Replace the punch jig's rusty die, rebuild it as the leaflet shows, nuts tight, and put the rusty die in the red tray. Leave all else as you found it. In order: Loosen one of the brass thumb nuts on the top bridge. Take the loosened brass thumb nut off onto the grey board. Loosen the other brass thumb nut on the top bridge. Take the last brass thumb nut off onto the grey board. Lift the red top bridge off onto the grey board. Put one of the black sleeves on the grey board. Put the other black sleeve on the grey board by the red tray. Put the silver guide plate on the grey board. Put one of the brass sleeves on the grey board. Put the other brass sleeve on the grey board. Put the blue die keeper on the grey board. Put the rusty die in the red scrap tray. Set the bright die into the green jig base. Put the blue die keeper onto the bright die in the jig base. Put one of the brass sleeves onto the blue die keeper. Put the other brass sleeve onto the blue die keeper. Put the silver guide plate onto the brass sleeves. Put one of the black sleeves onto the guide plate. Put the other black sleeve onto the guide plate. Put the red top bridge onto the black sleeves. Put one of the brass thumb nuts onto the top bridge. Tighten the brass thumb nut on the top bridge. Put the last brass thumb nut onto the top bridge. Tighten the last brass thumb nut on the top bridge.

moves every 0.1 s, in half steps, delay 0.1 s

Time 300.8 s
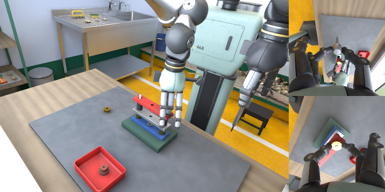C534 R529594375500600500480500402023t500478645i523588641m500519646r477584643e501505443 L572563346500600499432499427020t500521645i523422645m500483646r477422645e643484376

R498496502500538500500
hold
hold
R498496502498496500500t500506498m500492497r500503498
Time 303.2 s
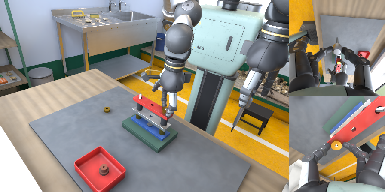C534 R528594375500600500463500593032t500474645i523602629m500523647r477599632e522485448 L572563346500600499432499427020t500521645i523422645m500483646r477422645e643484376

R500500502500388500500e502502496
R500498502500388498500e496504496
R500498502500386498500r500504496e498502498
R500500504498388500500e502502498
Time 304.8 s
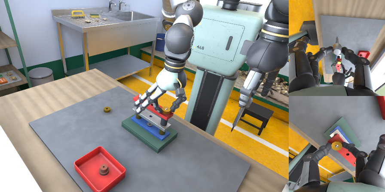C534 R528594375500600500400500492026t500476645i523603629m500520647r477599632e516489447 L572563346500600500432499427020t500521645i523422645m500483646r477422645e643484376

R498498504500612500500t500510497i500494505m500485494r500497503
R502498504500614502500i500494505r500494504
R502496504500616502500t500510497i500494505r500494505
R502496504500618500500i500494505m500486495r500493505
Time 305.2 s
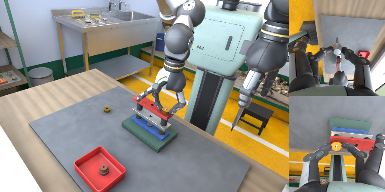C534 R528594375500600500437500578023t500478645i523596635m500518646r477594636e509495446 L572563346500600499432499427020t500521645i523422645m500483646r477422645e643484376

R502498504498618500500i500493505r500493504
R502496502500616500500i500493505r500496503
R502496502500616500500
R502496502500616502500i500496503r500503498e489520491
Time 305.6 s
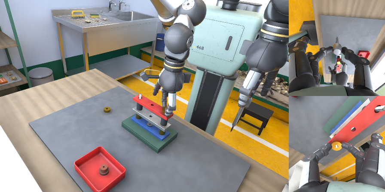C534 R528594375500600500519500598023t500478644i523589640m500519646r477588641e503501444 L572563346500600499432499427020t500521645i523422645m500483646r477422645e643484376

R502496502500618502500
R502498502500618500500i500499500e493518490
R502496500500618500500i500501499r500499500e498510496
R502496500500618500500e504502496
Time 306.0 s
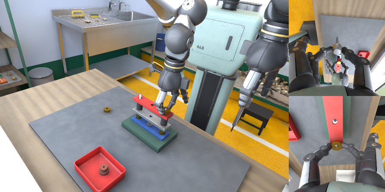C534 R528594375500600500582500557023t500478644i523585642m500519647r477588640e501504443 L572563346500600500432500427020t500521645i523422645m500483646r477422645e643484376

R502496500500616502500r500497501e502504496
R500496500498618502500r500495503e504500498
R500498500498618500500r500494503e506496500
R500496500500618500500e506496500
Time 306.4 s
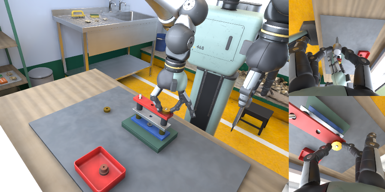C534 R529594375500600500596500473023t500478645i523584643m500519646r477584643e501504443 L572563346500600500432500427020t500521645i523422645m500483646r477422645e643484376

R500496500500616500500e502504496
R498498500500618500500r500497501e502500498
R498496500498618500500e500502498
R498496502500618502500e502502498
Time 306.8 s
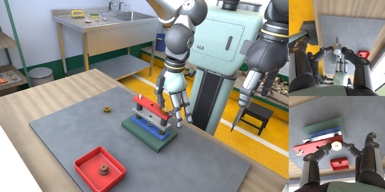C534 R528594375500600500542500409023t500477645i523584643m500518646r477579644e501504443 L572563346500600499432499427020t500521645i523422645m500483646r477422645e643484376

R498498502500618502500e498510494
R498498502500612500500e502504496
R502498504500572500500
hold
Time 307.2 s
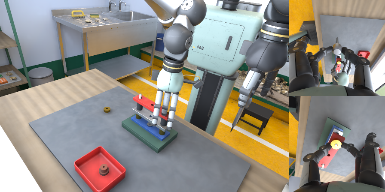C534 R527594375500600500469500405023t500477645i523584643m500518646r477579645e501505443 L572563347500600499432500427020t500521645i523422645m500483646r477422645e643484376

hold
hold
Rt500508498i500503498m500491497r500499500
R506498502498500498500t500503499i500501499m500497499
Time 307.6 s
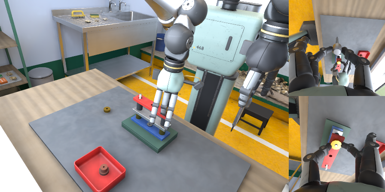C534 R528594375499600500469500405023t500477645i523584643m500518646r477578645e501505443 L572563346500600499432500427020t500521645i523422645m500483646r477422645e643484376

Rt500499500i500501500m500501500r500501500
R504496502500496500500r500501500
R500484504500490500500t500499500i500502499
R491470511500482500500t500499500m500501500
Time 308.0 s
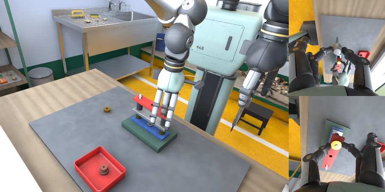C534 R528593375500600500471500404026t500476645i523584643m500520646r477579645e501504443 L572563346500600500432500427020t500521645i523422645m500483646r477422645e643484376

R467462526500462500500t500497500i500504498m500504500r500504498e492468531
R444462541500442500500t500493500i500509494m500508500r500512493e481460549
R427468552500428500500t500490500i500513491m500511500r500514492e471464560
R419474557500420500500t500492500i500510493m500509500r500513492e469470564
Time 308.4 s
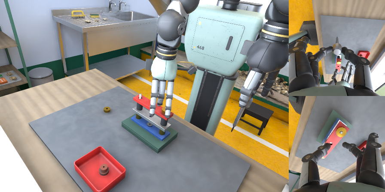C534 R515585384500600499517500401041t500469645i523593637m500528646r477590638e497496453 L572563346500600500432499427020t500521645i523422645m500483646r477422645e643484376

R415480559502418500500t500496500i500505496m500506500r500511492e470472566
R415486561502418500500t500498500i500504497m500503500r500510493e473476564
R419494559500418500500i500505496r500508494e469490558
R417504559500418500500i500507494e461506554
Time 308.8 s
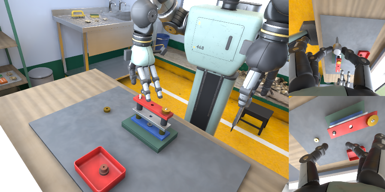C534 R497583396500600499571499429048t500466645i523599633m500532647r477602630e490491469 L572563346500600500432500427020t500521645i523422645m500483646r477422645e643484376

R417514559502418500500e459516548
R419526559502416500500i500503497e458524544
R427542552500418500500e454536539
R435556548500418500500e454544531
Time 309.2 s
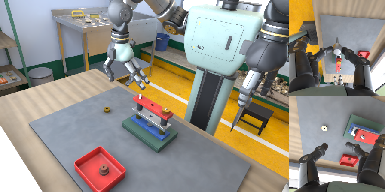C534 R482589407501600500597499476048t500466645i523601631m500532646r477603629e480497480 L572563346500600500432500427020t500521645i523422645m500483646r477422645e643484376

R448570539500418502500i500503497e457554518
R460582530500418502500e457566510
R475582517500426500500e466560500
R487572511500436500500e474552493
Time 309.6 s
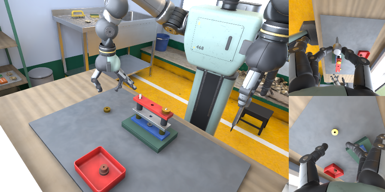C534 R472606413501600500594499534048t500466645i523601631m500532646r477602629e471509483 L572563347500600499432500427020t500521645i523422645m500483646r477422645e643484376

R496550504498456502500e483538491
R502528502498476502500i500503497e492522492
R504510502500488500500
R502500502
